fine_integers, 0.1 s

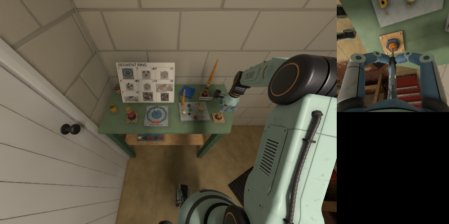R 547 -62 104, 0 1 -100, 84 -54 0, 15, tips 0 -16 132, 13 7 132, -14 7 132. Base. Camera 43 223 713, 57 10 -82, 18 -98 0
54709,-6179,10418,-27504,-15057,-37,1491,0,-1603,13220,1317,726,13216,-1372,677,13199,0,0,0

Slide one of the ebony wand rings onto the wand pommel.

54631,-6199,9645,-27519,-15066,-80,15,0,-1334,13091,888,489,12944,-946,448,12975,-2,0,0
